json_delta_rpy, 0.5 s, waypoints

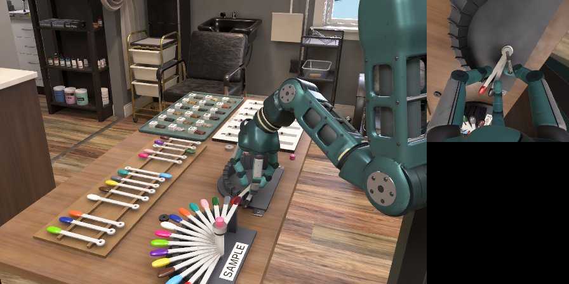R 258 -150 935, 8 0 -100, -92 38 -7, 26, tips 0 -21 153, 19 11 153, -19 11 153. Base. Camera 208 641 1401, 16 -90 -42, -98 -18 0

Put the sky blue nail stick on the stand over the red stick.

{"arm": {"position": {"x": 42.4, "y": -5.4, "z": 52.6}, "rotation": {"roll": -0.3, "pitch": 0.7, "yaw": 6.1}, "grip": 0.12, "thumb": {"thumb_x": 0.0, "thumb_y": 2.0, "thumb_z": -0.8}, "index": {"index_x": -2.8, "index_y": -1.5, "index_z": -1.5}, "middle": {"middle_x": 2.5, "middle_y": -1.6, "middle_z": -1.1}}, "base": {"forward": -0.2, "left": 0.0, "turn_left": 0.0}}
